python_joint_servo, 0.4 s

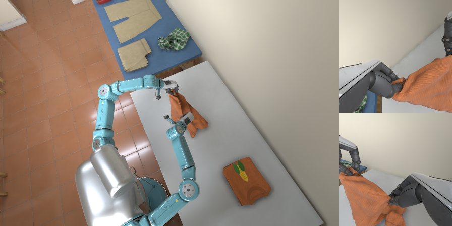R joints 112 -2 -86 77 -122 61 -78, 590 190 1020, 5 58 -82, 100 -3 4, 0, tips 14 42 125, 22 49 125, 5 50 125. L joints 128 62 -96 95 81 -71 35, 607 353 1051, 6 0 -100, -100 0 -6, 0, tips 18 -44 122, 20 -58 126, 4 -53 124. Torso joints 195. Base. Camera 374 -310 2118, 12 46 -88, 87 -47 -12
right.servo_j([1.948, -0.041, -1.499, 1.347, -2.137, 1.066, -1.360])
right.gripper.move(0.000)
right.move_thumb(0.014, 0.042, 0.125)
right.move_index(0.022, 0.049, 0.125)
right.move_middle(0.005, 0.050, 0.125)
left.servo_j([2.241, 1.088, -1.667, 1.660, 1.408, -1.248, 0.603])
left.gripper.move(0.000)
left.move_thumb(0.018, -0.044, 0.122)
left.move_index(0.020, -0.058, 0.126)
left.move_middle(0.004, -0.053, 0.124)
torso.move(0.195)
base.move(0.000, 0.000, 0.000)

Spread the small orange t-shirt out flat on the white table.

right.servo_j([2.114, -0.061, -1.536, 1.341, -2.072, 1.150, -1.341])
right.move_thumb(0.021, 0.081, 0.103)
right.move_index(0.017, 0.023, 0.111)
right.move_middle(0.005, 0.036, 0.118)
left.servo_j([2.275, 1.139, -1.636, 1.734, 1.370, -1.236, 0.633])
left.move_thumb(0.020, -0.072, 0.106)
left.move_index(0.020, -0.031, 0.113)
left.move_middle(0.005, -0.045, 0.119)
